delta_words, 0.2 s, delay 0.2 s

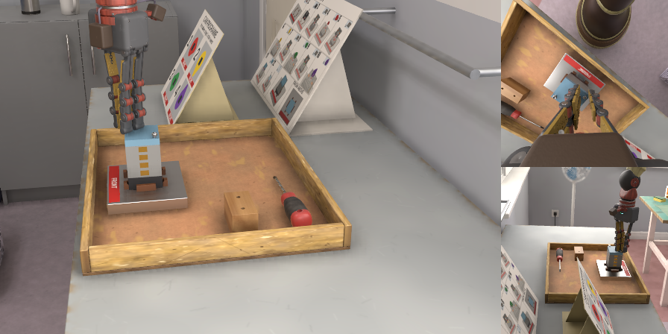R -210 358 1038, 0 100 0, -78 0 62, 18. Base. Camera 494, 0 40 92, 100 0 0

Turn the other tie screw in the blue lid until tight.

R up 20 away 1 ccw 3 B500500500
